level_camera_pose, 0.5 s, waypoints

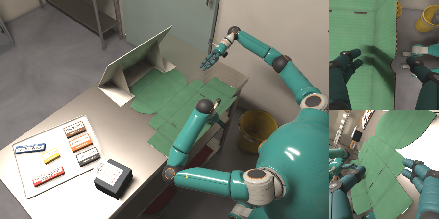R 223 1063 1111, -64 46 -61, -16 70 69, 72, tips 0 -46 146, 12 43 147, -12 43 146. L 240 1120 799, 32 88 35, 75 -1 -66, 89, tips 0 53 146, 12 -53 147, -12 -52 147. Base. Camera 1158, 0 79 61, 100 0 0
R556766528436546439484570569072t500500500i500500500m500500500 L560780450532588535575499434089t500500500i500500500m500500500 B500500500

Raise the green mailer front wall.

R550766532428538442507587548069t500502500m500499500 L567780447532588535576498435090m500499500
